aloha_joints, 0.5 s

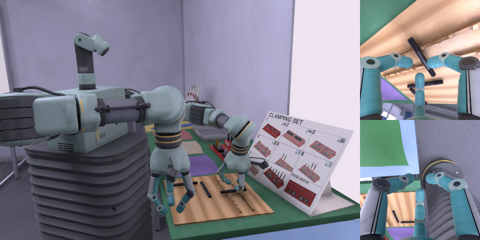R joints 110 53 -105 104 -112 106 20, 481 -302 160, 1 0 -100, -100 8 -1, 25, tips 0 -21 147, 18 11 147, -18 10 147. L joints 82 8 -85 60 127 -132 -141, 573 86 43, -13 22 -97, 47 -84 -26, 28, tips 0 22 133, 19 -11 132, -19 -11 132. Torso joints 301. Base. Camera 707 -835 486, -34 92 -20, 94 34 -3
[1.437, 0.135, -1.479, 1.050, 2.215, -2.296, -2.458, 0.19, 0.000, 0.022, 0.133, 0.019, -0.011, 0.132, -0.019, -0.011, 0.132, 1.921, 0.930, -1.836, 1.817, -1.962, 1.857, 0.343, 0.18, 0.000, -0.021, 0.147, 0.018, 0.011, 0.147, -0.018, 0.010, 0.147, 0.301, 0.000, 0.000, 0.000]

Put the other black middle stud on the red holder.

[1.426, 0.141, -1.476, 1.053, 2.200, -2.288, -2.465, 0.20, 0.000, 0.022, 0.133, 0.019, -0.011, 0.133, -0.019, -0.011, 0.132, 1.921, 0.930, -1.836, 1.817, -1.962, 1.857, 0.344, 0.18, 0.000, -0.021, 0.147, 0.019, 0.010, 0.147, -0.018, 0.010, 0.147, 0.301, 0.000, 0.000, 0.000]
